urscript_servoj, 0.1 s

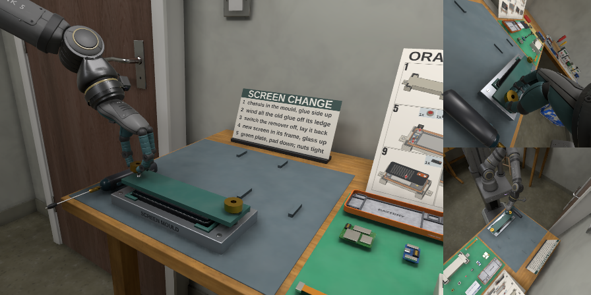R joints -94 45 -80 126 11 42 79, 404 41 64, 0 0 -100, 38 -92 0, 20, tips 12 21 105, 20 54 106, 5 53 105. Torso joints 514. Base. Camera 240 -469 286, 52 78 -34, 83 -55 2
servoj([-1.6426, 0.7832, -1.4002, 2.1982, 0.1931, 0.7357, 1.3703])
rq_move(193)
set_thumb([0.012, 0.021, 0.105])
set_index([0.020, 0.054, 0.106])
set_middle([0.005, 0.053, 0.105])
set_torso([0.514])
set_base([0.000, 0.000, 0.0000])

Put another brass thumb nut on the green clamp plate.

servoj([-1.6331, 0.7875, -1.3886, 2.2001, 0.1977, 0.7258, 1.3710])
rq_move(240)
set_thumb([0.014, 0.034, 0.102])
set_index([0.019, 0.045, 0.104])
set_middle([0.005, 0.049, 0.104])
set_base([0.000, 0.000, -0.0004])
